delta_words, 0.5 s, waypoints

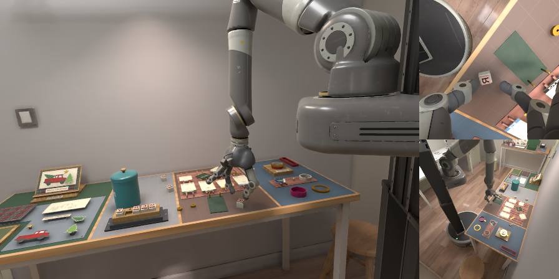R 83 369 790, -5 100 5, -73 -7 68, 37, tips 0 -31 176, 30 123 159, 0 29 178, -30 125 157. Base. Camera 433, -1 21 98, 100 7 0

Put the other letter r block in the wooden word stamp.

R right 6 down 13 tipaway 0 open 1t500500500i500503497m500500500r500500501 B500500500
